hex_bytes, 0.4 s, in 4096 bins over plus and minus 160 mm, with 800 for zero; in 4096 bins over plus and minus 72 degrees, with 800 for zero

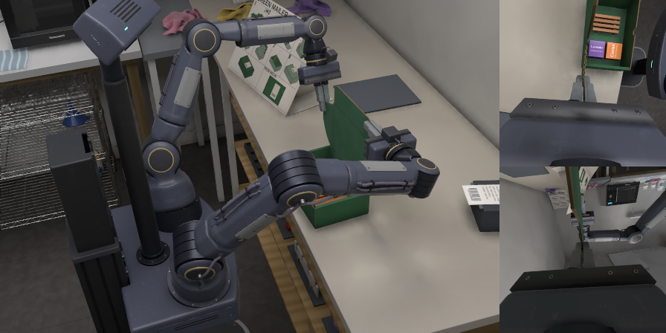R 238 843 1248, -33 0 94, -94 -2 -33, 2. L 151 931 1492, 12 91 -41, -94 -2 -33, 2. Base. Camera 1109, -4 60 80, 100 7 0

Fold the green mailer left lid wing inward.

8528FD7FB8017FE509FFF8017FF80A800800800FFF800800800
